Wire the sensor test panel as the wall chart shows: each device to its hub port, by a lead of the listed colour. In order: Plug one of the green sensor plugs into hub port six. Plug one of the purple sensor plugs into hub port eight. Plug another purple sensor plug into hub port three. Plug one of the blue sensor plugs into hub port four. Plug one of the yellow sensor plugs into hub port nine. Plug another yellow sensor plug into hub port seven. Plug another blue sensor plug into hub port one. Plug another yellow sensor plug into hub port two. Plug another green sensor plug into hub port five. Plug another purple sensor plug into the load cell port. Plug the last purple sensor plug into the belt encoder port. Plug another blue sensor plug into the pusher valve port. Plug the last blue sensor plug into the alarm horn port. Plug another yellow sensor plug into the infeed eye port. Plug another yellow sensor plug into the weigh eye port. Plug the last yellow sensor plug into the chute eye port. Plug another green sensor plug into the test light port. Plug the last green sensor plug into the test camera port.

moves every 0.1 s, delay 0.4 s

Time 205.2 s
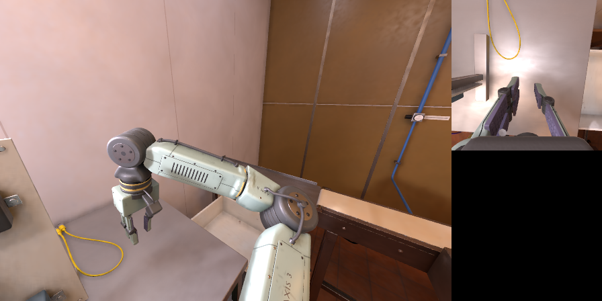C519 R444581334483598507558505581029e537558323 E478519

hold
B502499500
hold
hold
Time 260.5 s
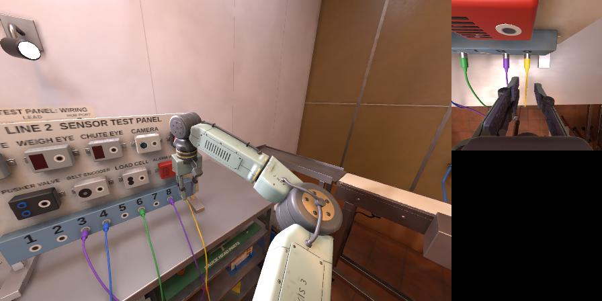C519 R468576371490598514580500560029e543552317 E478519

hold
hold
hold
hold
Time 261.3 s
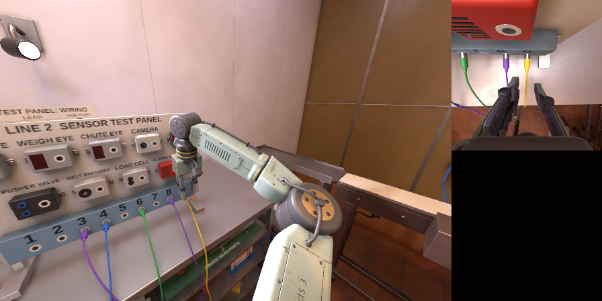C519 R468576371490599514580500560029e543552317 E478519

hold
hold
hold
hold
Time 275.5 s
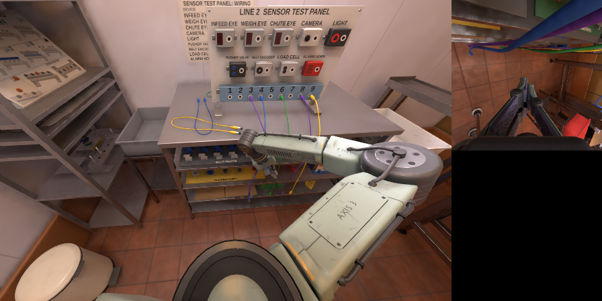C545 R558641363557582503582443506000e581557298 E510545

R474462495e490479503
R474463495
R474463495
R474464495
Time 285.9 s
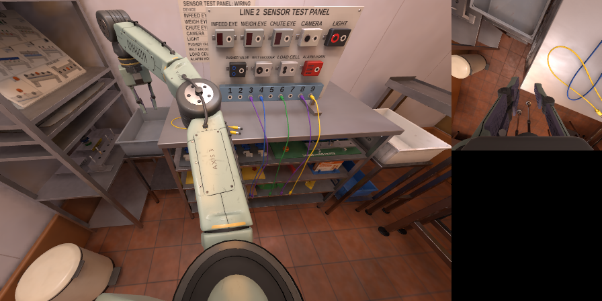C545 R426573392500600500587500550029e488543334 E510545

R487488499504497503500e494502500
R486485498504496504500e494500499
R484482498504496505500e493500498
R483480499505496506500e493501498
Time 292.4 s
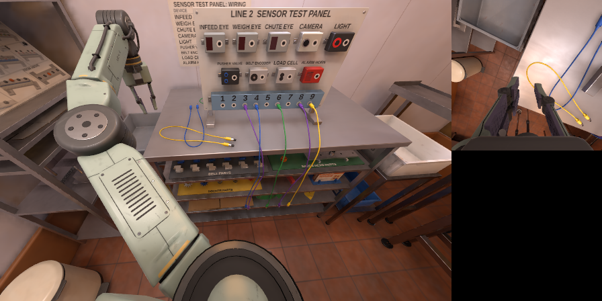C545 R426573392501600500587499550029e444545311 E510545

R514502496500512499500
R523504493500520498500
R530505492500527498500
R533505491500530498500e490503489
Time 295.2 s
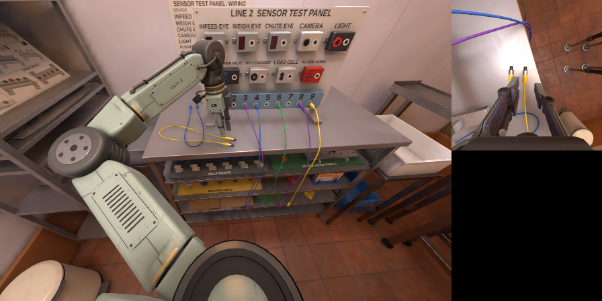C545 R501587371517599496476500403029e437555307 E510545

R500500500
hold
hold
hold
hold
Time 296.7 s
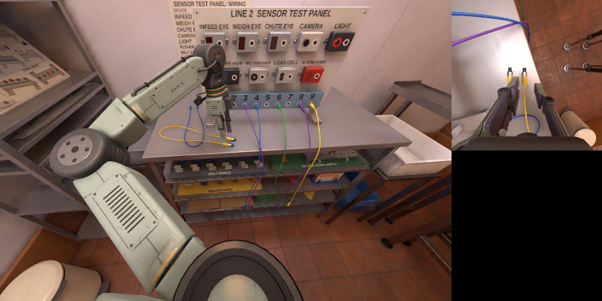C545 R501588371517599496475500403029e437556307 E510545

R500521501
R500513500
R500509500
hold
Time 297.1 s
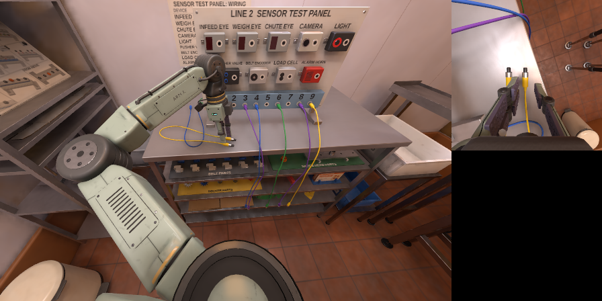C545 R501596372517599495474500404029e436561308 E510545

hold
R500501500500500500471
hold
hold
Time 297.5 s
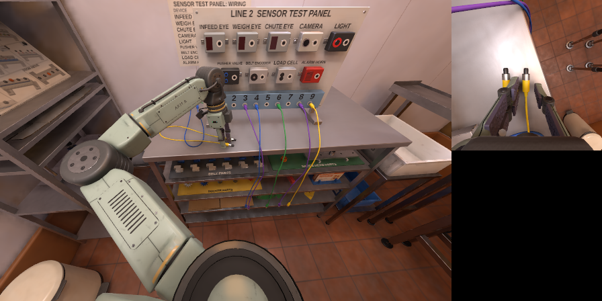C545 R501603372517598495473500404029e435564307 E510545

hold
hold
hold
hold
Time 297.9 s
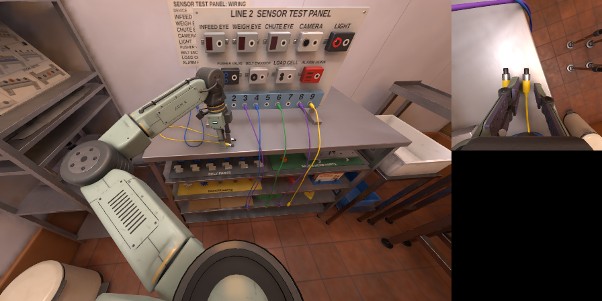C545 R501603372517598496473500404025e435564307 E510545

hold
R500498500
R500488500
R500477500
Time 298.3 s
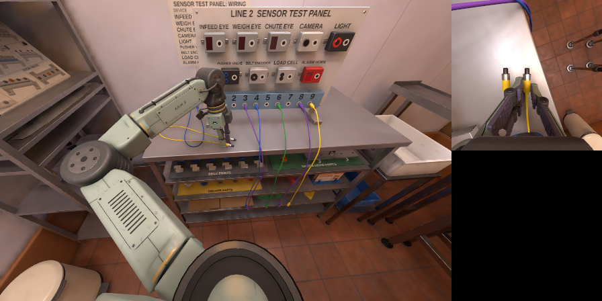C545 R501603372517598495473500404014e435564307 E510545

R499471500
R499471500e505483501
R499481500
hold
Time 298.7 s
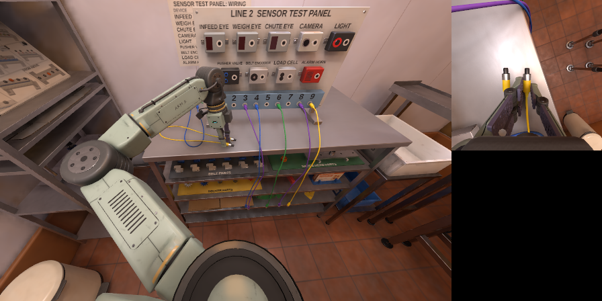C545 R501601372517598495473500404013e435563307 E510545

hold
hold
hold
hold
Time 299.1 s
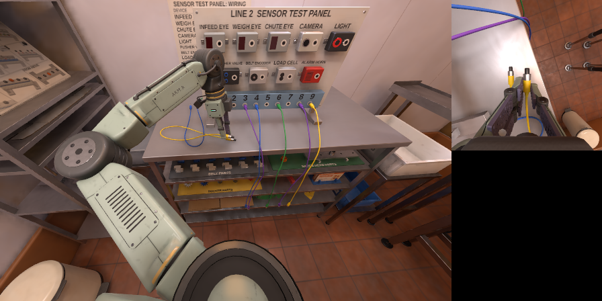C545 R501590372517598495473500404013e436558308 E510545

hold
hold
hold
hold
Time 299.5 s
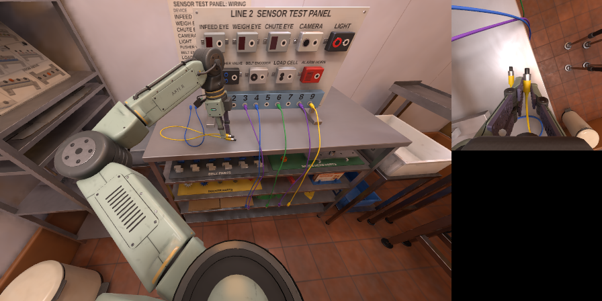C545 R501590372517598495473500404013e436558308 E510545

hold
hold
hold
hold
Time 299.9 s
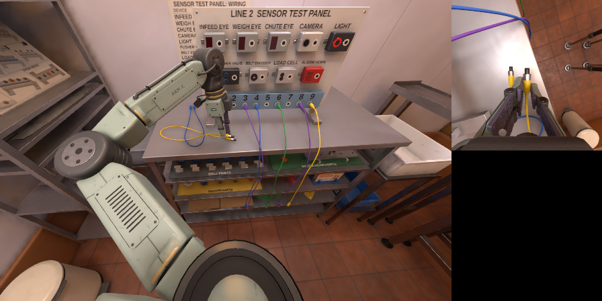C545 R501590372517598495473500404013e436558308 E510545

hold
hold
hold
hold
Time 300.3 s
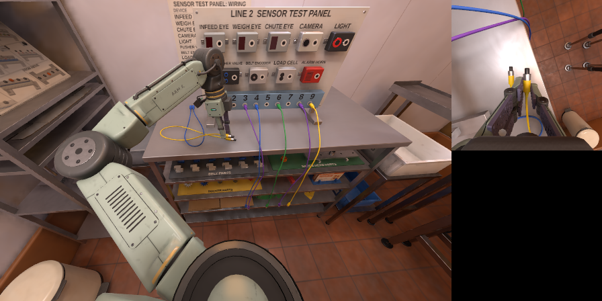C545 R501590372517598495473500404013e436558308 E510545

hold
hold
hold
hold
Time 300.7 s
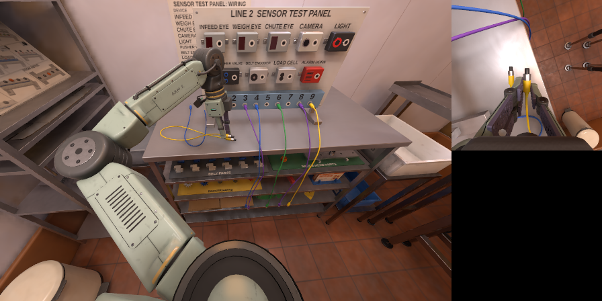C545 R501590372517598495473500404013e436558308 E510545

hold
hold
hold
hold
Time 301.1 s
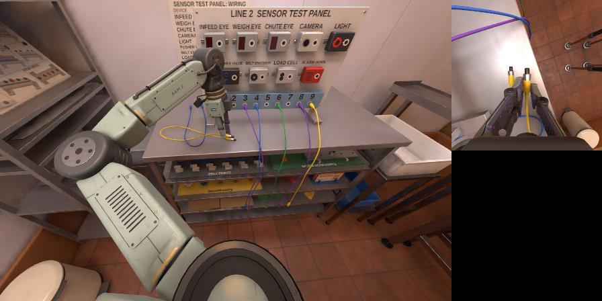C545 R501590372517598495473500404013e436558308 E510545

hold
hold
hold
hold
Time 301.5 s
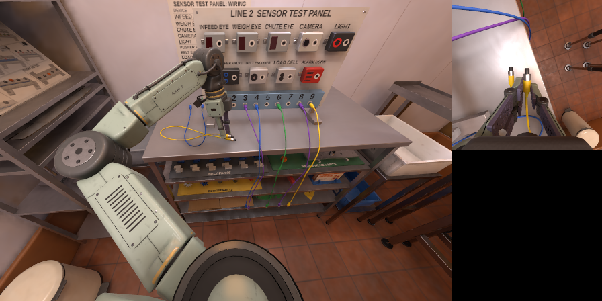C545 R501590372517598495473500404013e436558308 E510545

hold
hold
hold
hold
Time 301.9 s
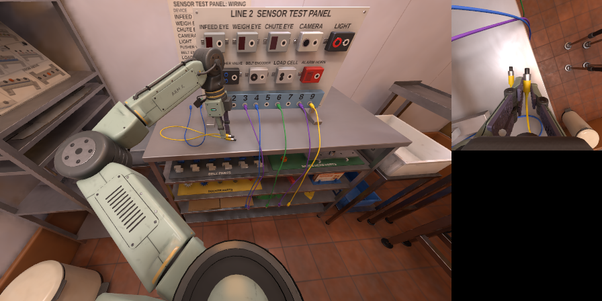C545 R501590372517598495473500404013e436558308 E510545

hold
hold
hold
hold
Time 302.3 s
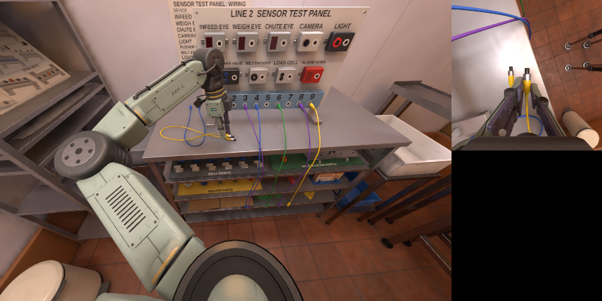C545 R501590372517598495473500404013e436558308 E510545

hold
hold
hold
hold
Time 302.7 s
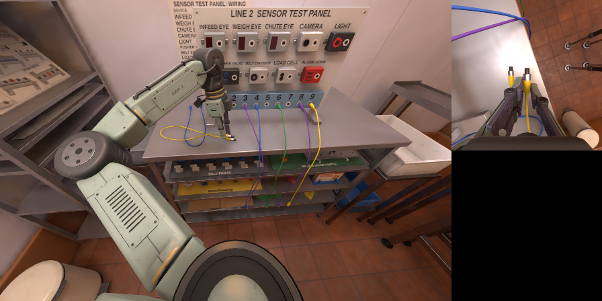C545 R501590372517598495473500404013e436558308 E510545

hold
hold
hold
hold
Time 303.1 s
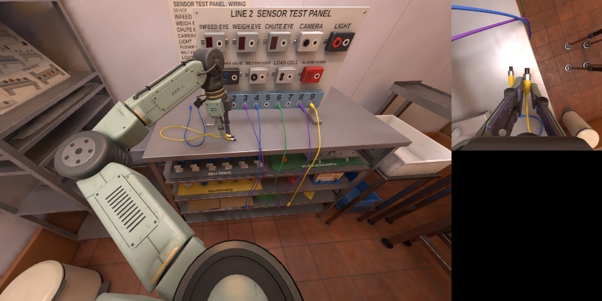C545 R501590372517598495473500404013e436558308 E510545

hold
hold
R499493501503496502500
R498485501507490503500
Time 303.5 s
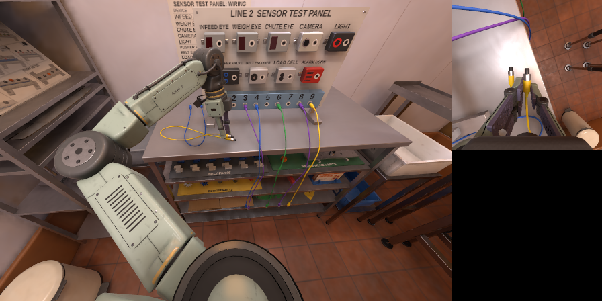C545 R501590372517598495473500404013e436558308 E510545

R497473502511482504500
R496465502514477505500e496470479
R496460503517475504500e497466476
R496459502518474502500e498467474
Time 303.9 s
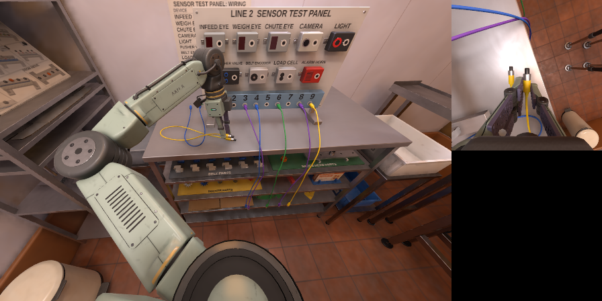C545 R501590372516599497475501403013e436557307 E510545

R497459502519474500500e498479481
R497460502519476499500e499489488
R498460503520477498500e499496494
R497459503521477497500e499496495
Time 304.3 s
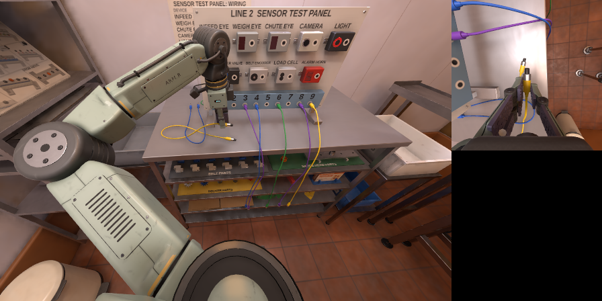C545 R499577373508598520504519402013e435546300 E510545

R496460503521478495500
R494459503523478494500
R493460502524480493500e499498495
R493459502524482492500e498503499
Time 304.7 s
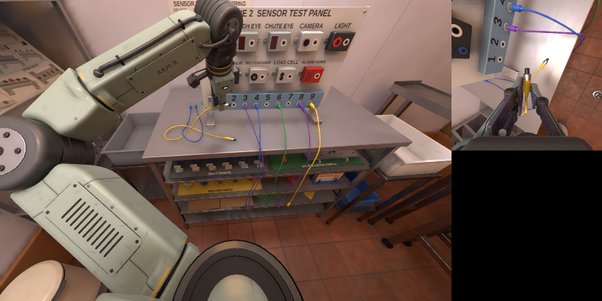C545 R498559374497588547537545419013e434540293 E510545

R491461504524484492500e498499495
R490460504526484492500e498494489
R489461503527486491500e496497489
R487460503528488490500e495501490
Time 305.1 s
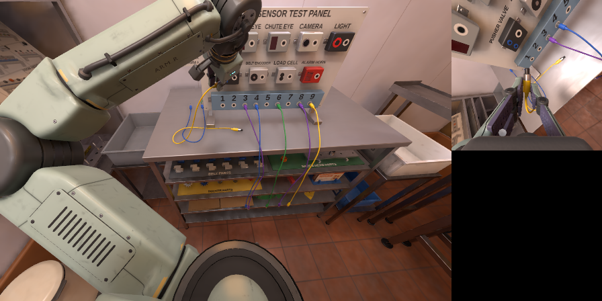C545 R495540375484567572564563456013e434538291 E510545

R485460503527491490500e494504492
R484459503528492490500e493507493
R483458504529494491500e493510495
R481456505530495491500e492513497
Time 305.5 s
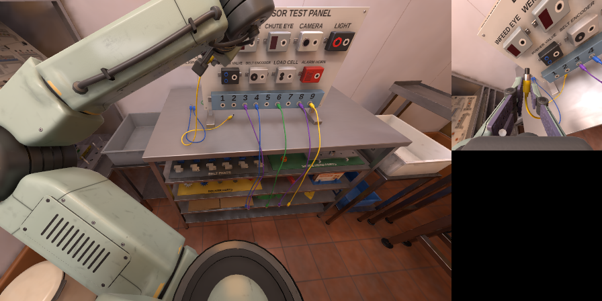C545 R492526377475543586577563491013e433536287 E510545

R480454504530498492500e492516499
R478451504532499493500e491520502
R477448504531501494500e492522505
R476444505531503496500e494523508
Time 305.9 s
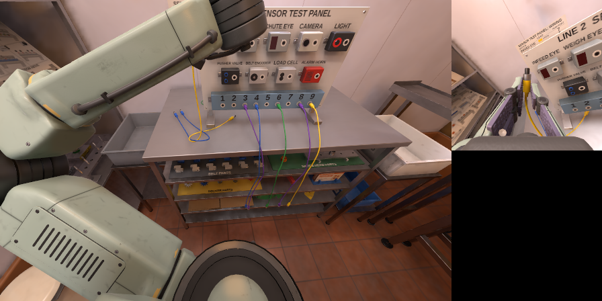C545 R485508378468511594584549523013e430538284 E510545

R476440504530504497500e497522512
R478442504528505499500e500520515
R482447503524505500500e503514516
R486456503519504501500e504509515
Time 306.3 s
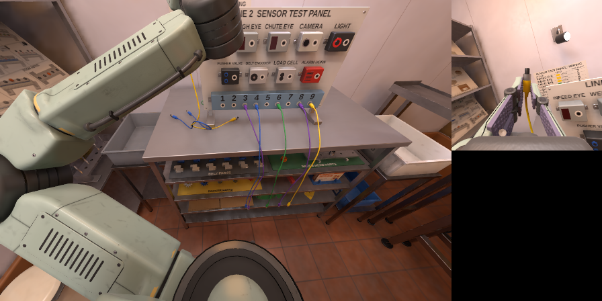C545 R475485380466470589589522541013e427547286 E510545

R489464502514503502500
R492473502510502502500
R494479502507501501500
R496482501506501501500
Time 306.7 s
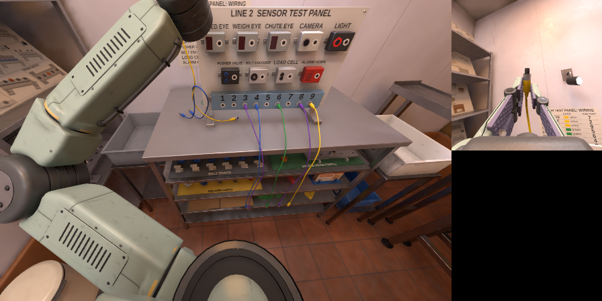C545 R468465381470443577591506540013e427552290 E510545

R497485500505501501500e503498504
R497486501504501501500
R497487501503501501500
R498487501503501501500
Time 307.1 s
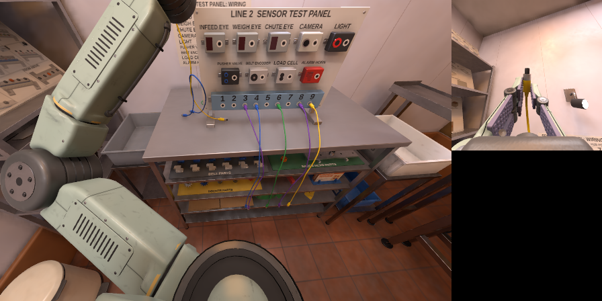C545 R464452381473431568592502538013e429554295 E510545

R498488500504501501500
R498487500504501500500
R497487500503501500500
R498486500503500501500e504495503
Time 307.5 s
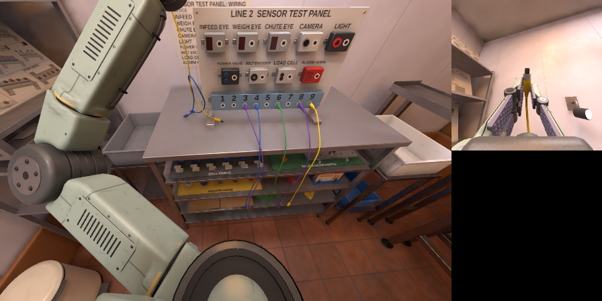C545 R463446382475427564593501537013e431553297 E510545

R498487500504500501500e503496502
R498488501503501501500e504497504
R499488500503501501500e505497506
R498488499503500501500e504497504
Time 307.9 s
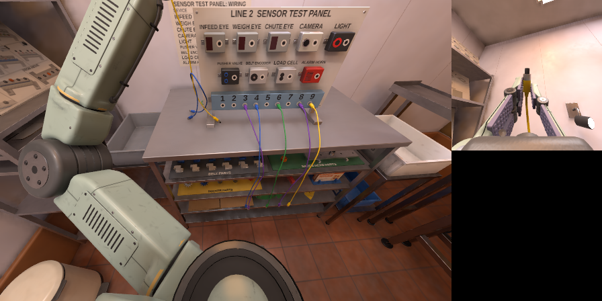C545 R462440382477424560594499535013e433551299 E510545

R499488499503500501500e504496504
R498488500503501501500e504497504
R499488501503501501500
R498487500503500501500
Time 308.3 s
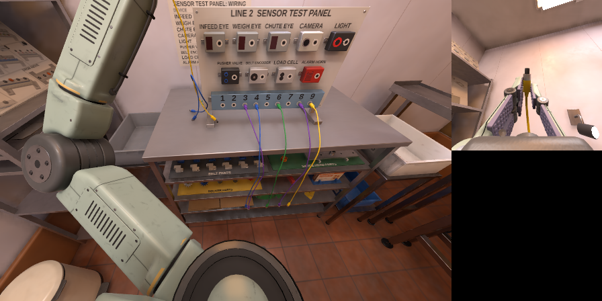C545 R461435382478421557594499535013e434550301 E510545

R499484500503500501500
R499481499504501501500
R499475500505501501500
R498472500505501502500e514486509
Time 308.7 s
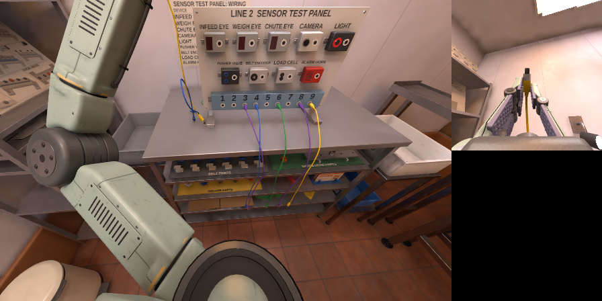C545 R461430382480418554594499534013e437548303 E510545

R499468500505500502500e517482508
R499465499506500502500e520481510
R500464499506500502500
R500465499505500502500
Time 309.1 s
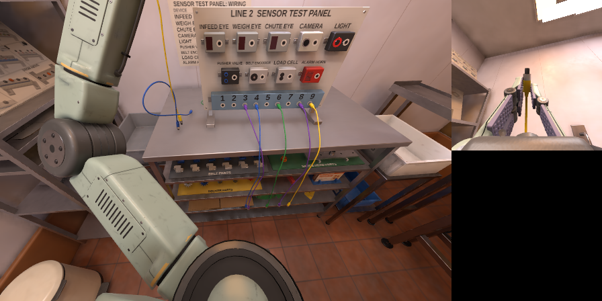C545 R460422382481415550594499533013e440546306 E510545

R501467499504500502500
R501469499503500502500
R501477500502500501500
R501486500
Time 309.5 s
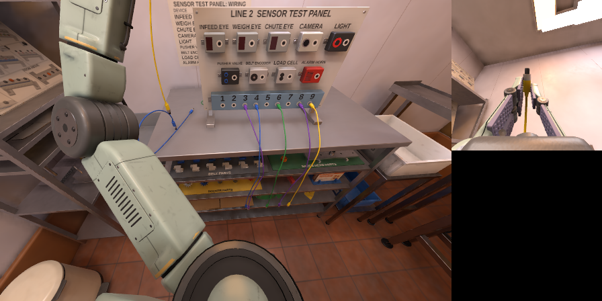C545 R460408382484411543594499533013e448538310 E510545

R500492500
R500496500
R500498499
R500499500
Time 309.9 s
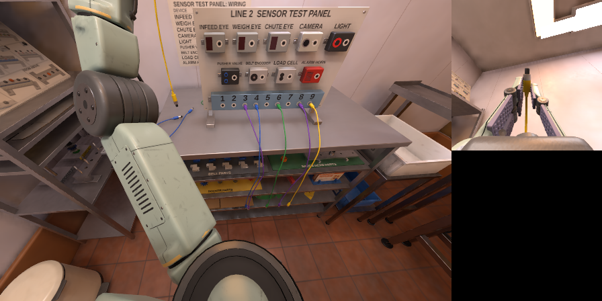C545 R460396382487409539595500533013e459530314 E510545

hold
hold
hold
hold
